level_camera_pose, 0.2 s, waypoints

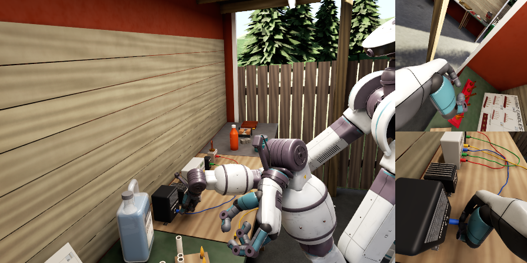R -123 765 1166, -53 85 -9, 45 37 82, 0, tips 23 45 134, 28 66 136, 9 55 83. L 36 402 506, -84 54 -3, -26 -34 90, 10, tips 24 -37 133, 26 -80 135, 9 -54 92. Base. Camera 1599, -2 28 96, 100 7 0
R469691542447585491545537582000t500500500i500500500m500500500 L509601376416554497474466590010t500500500i500500500m500500500 B500500500

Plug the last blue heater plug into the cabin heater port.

R469690542449586491546536581000t501506497i501495498m500501498 Lm500500499
